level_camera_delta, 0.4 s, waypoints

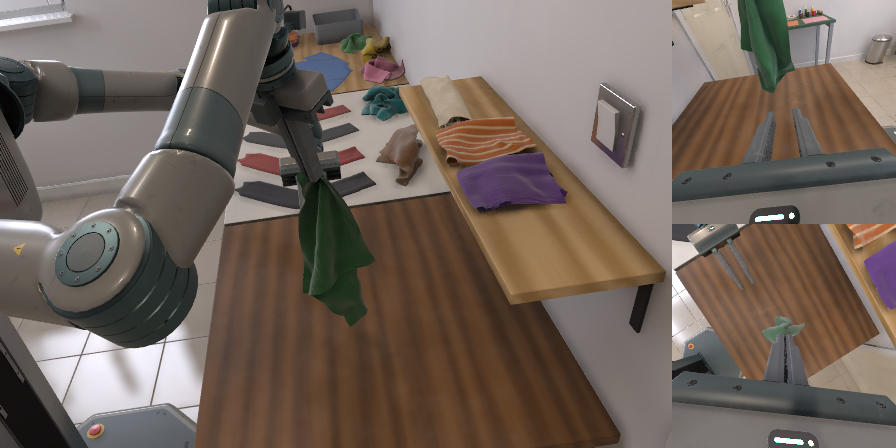R -79 386 712, 15 96 23, 82 0 -57, 2. L -108 624 922, 8 42 -90, -100 0 -9, 30. Base. Camera 1528, -6 56 82, 99 11 0

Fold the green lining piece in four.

R500500500500500500498 L500500500 B500500500
